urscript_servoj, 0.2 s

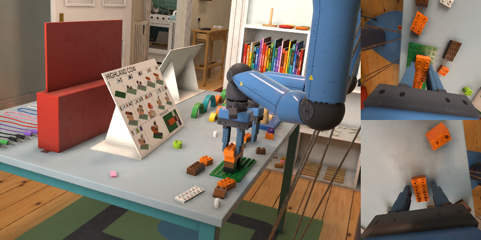R joints 14 -7 95 0 -87 -93, 376 -289 17, 0 0 -100, -98 19 0, 52. L joints -35 -11 110 0 -99 -53, 317 51 84, 0 0 -100, 100 4 0, 31. Torso joints 733. Base. Camera -66 1207 520, 42 -86 -29, -89 -46 7
servoj([0.2417, -0.1308, 1.6530, -0.0001, -1.5240, -1.6214]) # right
rq_move(115) # right
servoj([-0.6090, -0.1861, 1.9163, -0.0014, -1.7334, -0.9219]) # left
rq_move(171) # left
set_torso([0.733])
set_base([0.000, 0.000, 0.0000])

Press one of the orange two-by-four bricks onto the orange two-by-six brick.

servoj([0.2419, -0.1291, 1.6508, -0.0003, -1.5242, -1.6217]) # right
servoj([-0.6078, -0.1849, 1.8922, -0.0011, -1.7102, -0.9230]) # left
rq_move(254) # left
